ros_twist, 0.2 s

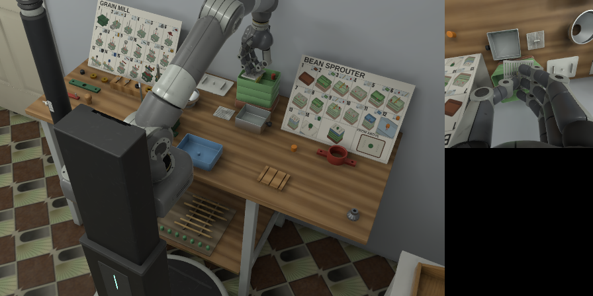R 724 -14 222, 0 4 -100, 14 99 4, 0, tips 0 -11 175, 30 8 177, 0 12 179, -30 6 176. Base. Camera -669 -621 1282, 63 33 -70, 48 -87 2

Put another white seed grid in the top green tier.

twist: {linear: {x: 0.153, y: -0.109, z: -0.057}, angular: {x: -0.09, y: 0.04, z: 0.82}}
gripper: {position: 0.000}
thumb: {thumb_x: 0.000, thumb_y: 0.000, thumb_z: 0.000}
index: {index_x: 0.000, index_y: 0.000, index_z: 0.000}
middle: {middle_x: 0.000, middle_y: 0.000, middle_z: 0.000}
ring: {ring_x: 0.000, ring_y: 0.000, ring_z: 0.000}
cmd_vel: {linear: {x: 0.000, y: 0.000}, angular: {z: 0.00}}
